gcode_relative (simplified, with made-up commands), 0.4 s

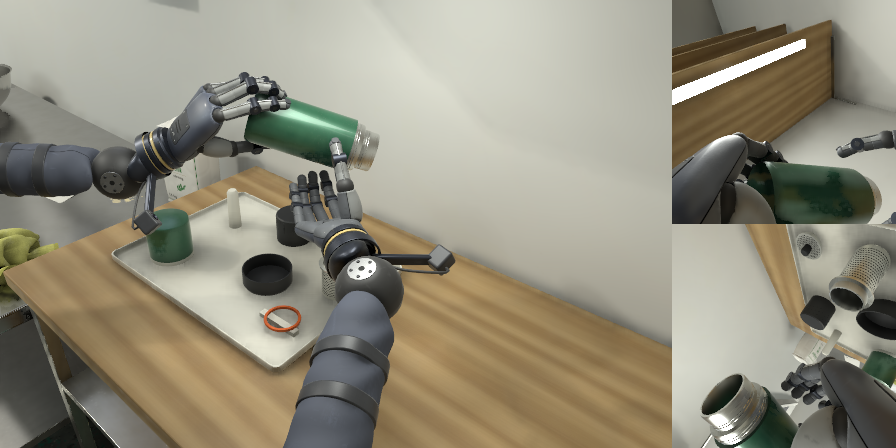R 594 175 224, 28 71 65, 19 62 -76, 81, tips 15 -1 124, 21 95 126, 4 95 125, -12 95 122, -28 90 109. L 551 246 268, 96 -25 -12, 0 44 -90, 64, tips 15 -11 125, 21 -91 127, 3 -90 125, -12 -86 122, -27 -85 110. Base. Camera 207 -353 533, 52 68 -52, 80 -60 2

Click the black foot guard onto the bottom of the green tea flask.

T1 G91 G1 X8.2 Y20.4 Z19.4 A0.0 B0.0 C0.0 S66.8
T1 M100 (thumb) 0.0 5.6 0.1
T1 M100 (index) -0.1 -5.8 -0.1
T1 M100 (middle) 0.1 -6.0 0.0
T1 M100 (ring) 0.1 -6.1 0.0
T1 M100 (little) 0.3 -6.7 0.1
T2 G91 G1 X0.0 Y0.0 Z0.0 A0.0 B0.0 C0.0 S49.7
